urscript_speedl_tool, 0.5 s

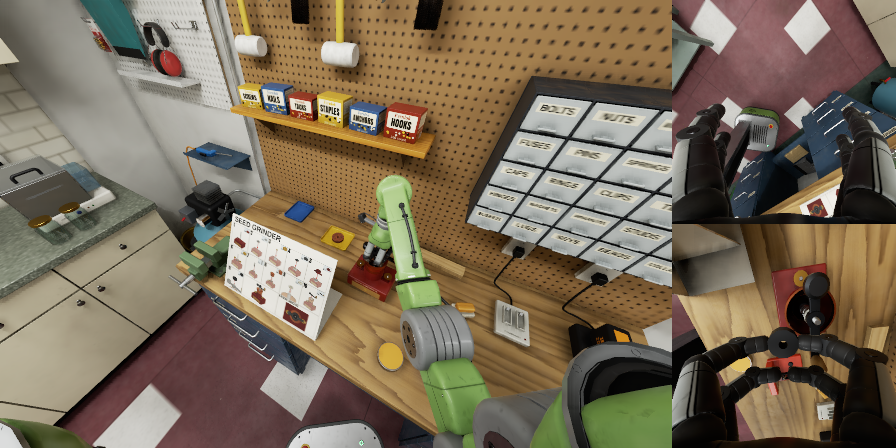R 138 577 439, 0 100 0, 63 0 78, 24, tips 18 -20 130, 18 20 130, -18 11 127, -18 -11 127. L -677 545 -1, 0 100 0, -25 0 97, 126, tips 18 74 147, 18 -74 147, -18 -74 147, -18 74 147. Base. Head -6 44. Camera 802, 0 70 71, 100 0 0

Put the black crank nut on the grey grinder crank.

speedl(in_tool([0.014, 0.074, 0.034, 0.00, 0.01, -0.19]), a=5) # right
rq_move(236) # right
set_thumb([0.000, 0.000, 0.000]) # right
set_index([0.000, 0.000, 0.000]) # right
set_middle([0.000, 0.000, 0.000]) # right
set_ring([0.000, 0.000, 0.000]) # right
speedl(in_tool([0.000, 0.000, 0.000, 0.00, 0.00, 0.00]), a=5) # left
rq_move(0) # left
set_thumb([0.000, 0.000, 0.000]) # left
set_index([0.000, 0.000, 0.000]) # left
set_middle([0.000, 0.000, 0.000]) # left
set_ring([0.000, 0.000, 0.000]) # left
set_base([0.000, 0.000, 0.000])
set_head([0.00, 0.00])
